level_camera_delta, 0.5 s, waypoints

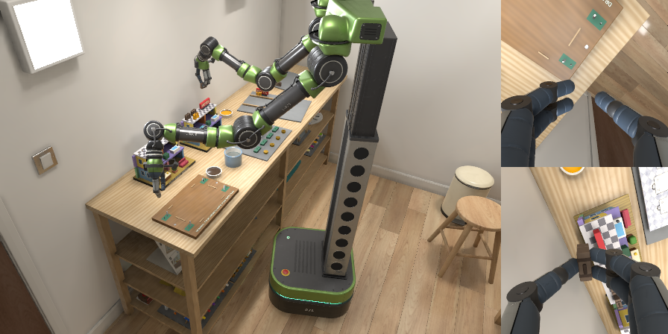R -252 882 1973, 0 100 0, 72 0 -69, 9, tips 0 -13 145, 12 13 146, -12 13 146. L -343 956 1136, 0 100 0, 6 0 -100, 23, tips 0 21 146, 12 -20 147, -12 -20 146. Base. Camera 2000, 1 59 80, 100 -1 0

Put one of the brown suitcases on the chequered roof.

R499499497500500500491t500515493i500486494m500486494 L499502497500500500500m500500500 B545642548
